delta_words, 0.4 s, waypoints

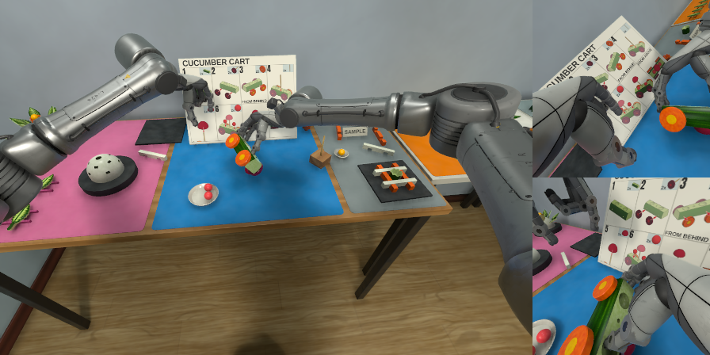R -64 462 615, -54 79 -29, -41 5 91, 89, tips 11 2 134, 26 107 136, 6 107 135, -11 103 131. L -189 371 639, 10 99 5, -41 9 -91, 39, tips 12 -13 134, 16 -89 136, 7 -47 80, -11 -43 71. Base. Camera 556, 0 71 71, 100 0 0

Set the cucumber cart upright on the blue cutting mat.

R right 63 up 1 away 5 tipaway 11 cw 2 tipright 26 close 15t495513500i499495501m500495501r500500500 L right 0 tipaway 0t500500500i500501500m500500500r500500499 B500500500
